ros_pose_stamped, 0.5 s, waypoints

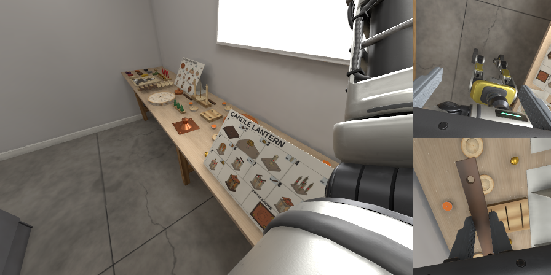R 87 -643 1091, 0 0 -100, 0 100 0, 21. L 305 152 1414, 0 0 -100, 0 -100 0, 110. Base. Head -35 40. Camera 110 -49 1372, 63 -44 -64, -57 -82 0
right_pose: {position: {x: 0.0867, y: -0.6428, z: 1.0907}, orientation: {x: -0.002, y: 1.000, z: 0.000, w: 0.000}}
right_gripper: {position: 0.0213}
left_pose: {position: {x: 0.3051, y: 0.1522, z: 1.4141}, orientation: {x: -1.000, y: 0.000, z: 0.001, w: 0.000}}
left_gripper: {position: 0.1100}
base: {forward: 0.0000, left: 0.0000, turn_left: 0.000}
head: {pan: -0.609, tilt: 0.696}

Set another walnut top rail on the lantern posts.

right_pose: {position: {x: 0.0868, y: -0.6428, z: 1.0908}, orientation: {x: 0.004, y: 1.000, z: 0.000, w: -0.001}}
right_gripper: {position: 0.0000}
left_pose: {position: {x: 0.3058, y: 0.1525, z: 1.4142}, orientation: {x: -1.000, y: 0.000, z: 0.001, w: 0.000}}
base: {forward: -0.1423, left: 0.0001, turn_left: -0.002}
head: {pan: -0.594, tilt: 0.693}
